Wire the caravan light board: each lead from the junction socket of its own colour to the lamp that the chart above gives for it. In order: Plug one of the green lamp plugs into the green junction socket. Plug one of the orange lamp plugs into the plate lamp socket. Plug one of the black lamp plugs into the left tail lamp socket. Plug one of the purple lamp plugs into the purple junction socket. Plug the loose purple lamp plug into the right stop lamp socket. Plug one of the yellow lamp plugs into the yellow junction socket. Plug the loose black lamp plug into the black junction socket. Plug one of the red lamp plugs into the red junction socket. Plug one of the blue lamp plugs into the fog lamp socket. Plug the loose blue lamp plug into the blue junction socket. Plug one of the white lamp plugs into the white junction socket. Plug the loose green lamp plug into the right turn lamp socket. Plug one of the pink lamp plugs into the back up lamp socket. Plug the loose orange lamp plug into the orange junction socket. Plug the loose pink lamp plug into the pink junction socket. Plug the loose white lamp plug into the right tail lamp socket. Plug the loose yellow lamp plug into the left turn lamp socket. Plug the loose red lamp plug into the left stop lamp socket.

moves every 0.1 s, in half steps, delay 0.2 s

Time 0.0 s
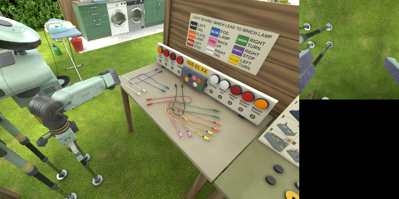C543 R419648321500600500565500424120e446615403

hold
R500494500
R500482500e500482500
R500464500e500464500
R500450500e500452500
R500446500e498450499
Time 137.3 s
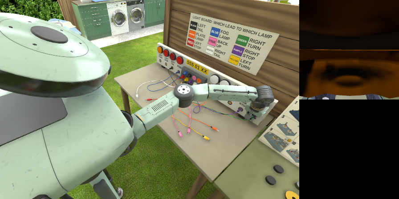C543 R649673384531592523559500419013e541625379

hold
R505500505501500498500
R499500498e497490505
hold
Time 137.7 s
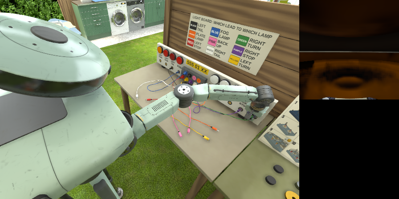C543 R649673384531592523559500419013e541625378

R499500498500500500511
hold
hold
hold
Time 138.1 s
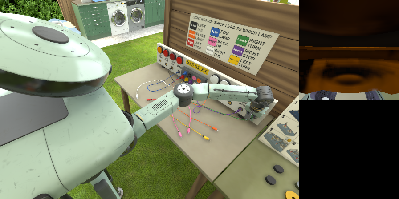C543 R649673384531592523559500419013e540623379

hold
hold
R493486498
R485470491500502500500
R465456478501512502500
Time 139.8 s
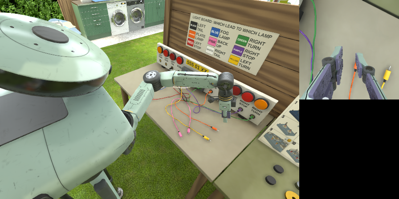C543 R606664376530595491455505411024e502625409

R412502496507584502500e458518515
R410504496507584502500e456516513
R408504495506580500500e454522514
R401508495504578501500e448526514
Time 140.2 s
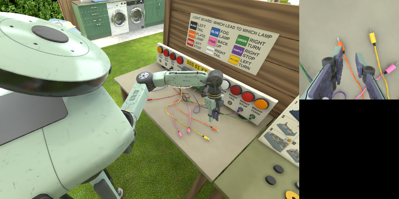C543 R586664375517597480409507458024e492628413

R401514495504570501500e443528513
R416524495504556501500e447530510
R434530494502540499500e456530507
R460532496500524500500e470528504
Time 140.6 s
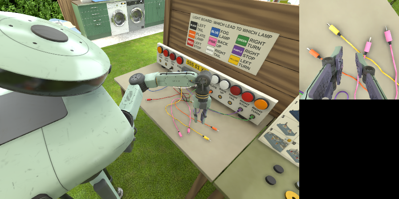C543 R569666374507597478401509505024e481633416

R481524499e484514502
R494514500
hold
hold
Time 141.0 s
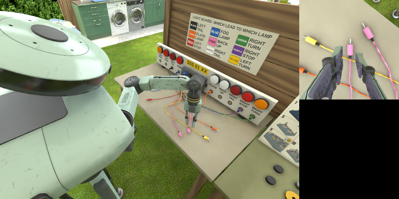C543 R557672374503598479405509530024e474638417

R498520494501500502500
R499538488
R501550487
R502550491
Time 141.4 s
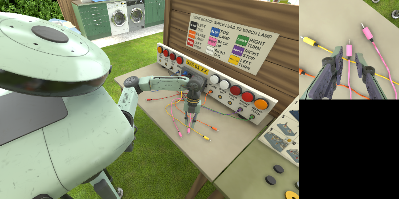C543 R557673373502598479405509530024e474639417

R503544495
R502532499
R504518507e496500501
R504510514e494494502
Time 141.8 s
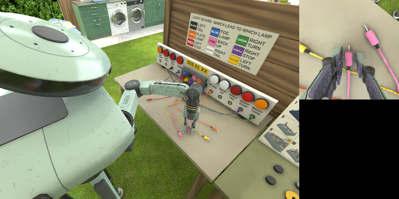C543 R557684371502598479405508530024e474645417

R507504519e496498501
R507504519502500499476e500504500
R505504513e498502501
R502504508
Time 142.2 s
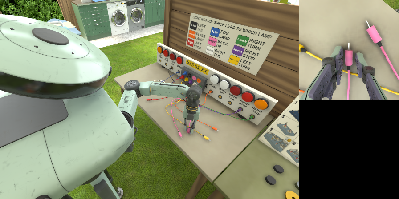C543 R558686373502598479405508530024e474645417

hold
R499504502
hold
hold
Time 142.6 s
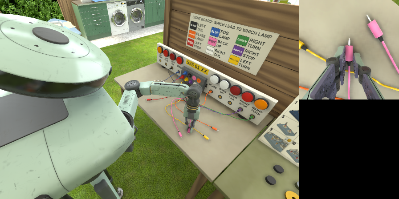C543 R558686375502598479405508531013e474645417

hold
R501492502
R501476504500496500500
R506448509500486500500
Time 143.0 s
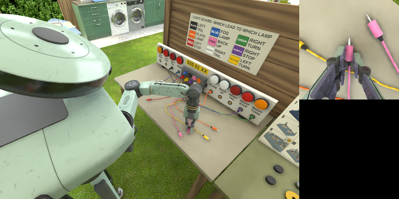C543 R558686375502598479405508531013e474645417

R514430515499472502500
R530428529499452502500
R542438543499432502500e506446498
R550456551499420502500e508452498
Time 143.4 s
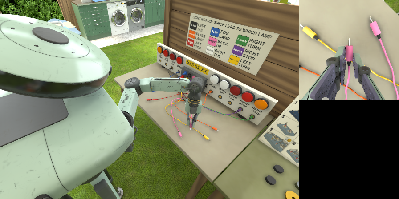C543 R560674377504598479402508516013e475641417

R553474554496416501500e510468497
R555488554496414501500e510476497
R551496553498416501500e514480496
R550496551498416501500e515478496
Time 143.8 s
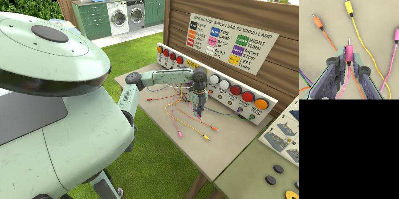C543 R570666386512598482406506467013e477631416

R550498549498414499500e517480495
R550500549498414499500e521480494
R552502549497412497500e527480493
R552502550497412497500e529476491
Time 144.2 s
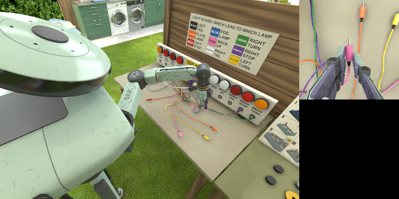C543 R582665398521597491449503414013e481627415

R555504552499416496500e538478488
R560506557499414496500e552482484
R562510556499418496500e560490482
R562514556499426496500e565496479
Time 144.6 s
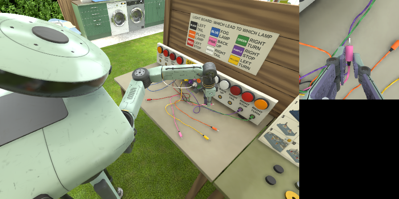C543 R593666409524597503509501400013e488622413

R561520552501440496500e562502478
R553526544501460498500e559510479
R544528534501480498500e549514483
R528524522
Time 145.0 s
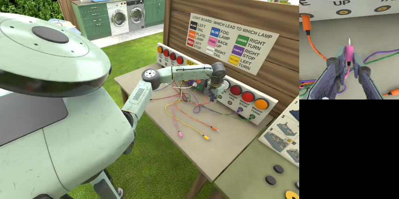C543 R606669421522597514555500416013e501621409

R516516512500498500500
R508508506500500500500
hold
hold
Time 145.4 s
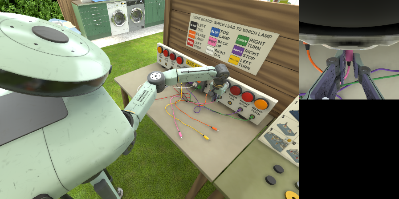C543 R611673425521596515560500420013e508624406

hold
R503500505
R508498508500498500500
R513498509
R513500509502500499500
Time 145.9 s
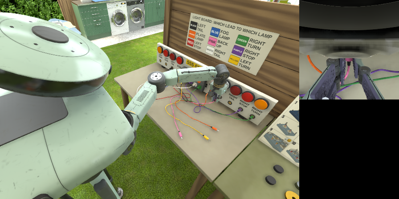C543 R612673426522596516559500419013e509624406

R510500508505500495500
R508500508508500490500
R508498506508500490500
R510494506509500487500
